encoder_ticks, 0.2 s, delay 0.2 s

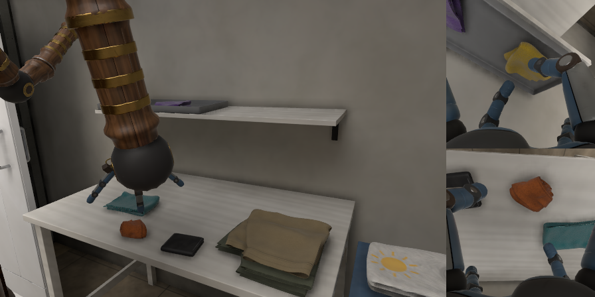R joints 39 10 -86 101 8 -96 2, 470 62 149, 8 4 -100, 68 73 8, 139, tips 0 -79 179, 146 0 157, 0 79 179, -146 0 158. L joints 38 41 -22 95 30 -106 -17, 804 453 515, 45 -12 -89, -85 23 -47, 40, tips 0 30 179, 146 0 157, 0 -30 179, -146 0 157. Torso joints 644. Base. Camera -216 -629 545, 85 45 -25, 46 -89 -3
2487,2163,1070,3193,2143,951,2069,139,0,-79,179,146,0,157,0,79,179,-146,0,158,2481,2517,1794,3126,2394,844,1849,40,0,30,179,146,0,157,0,-30,179,-146,0,157,644,0,0,2048

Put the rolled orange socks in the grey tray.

2322,2245,1144,3102,2232,979,2189,139,0,-80,179,146,0,157,0,79,179,-146,0,157,2482,2516,1794,3126,2395,845,1848,40,0,31,179,146,0,157,0,-29,179,-146,0,157,645,0,0,2048
